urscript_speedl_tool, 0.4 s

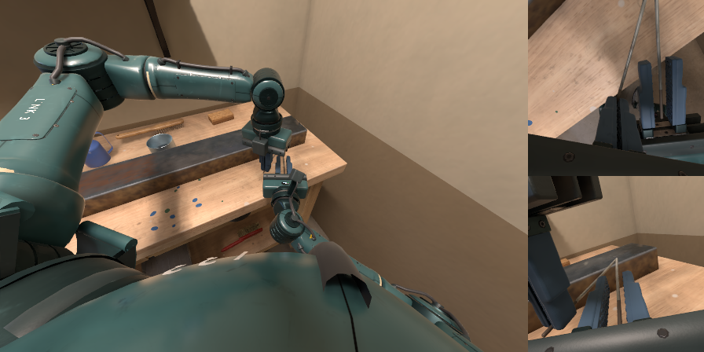R 57 360 381, 4 0 100, 100 -2 -4, 18. L 6 351 350, 0 100 0, 91 0 -42, 2. Camera 1341, 0 75 67, 100 0 0

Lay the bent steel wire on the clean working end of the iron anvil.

speedl(in_tool([0.001, 0.001, -0.002, 0.02, 0.00, 0.01]), a=5) # right
rq_move(214) # right
speedl(in_tool([0.001, 0.002, 0.000, 0.00, 0.00, 0.00]), a=5) # left
rq_move(255) # left
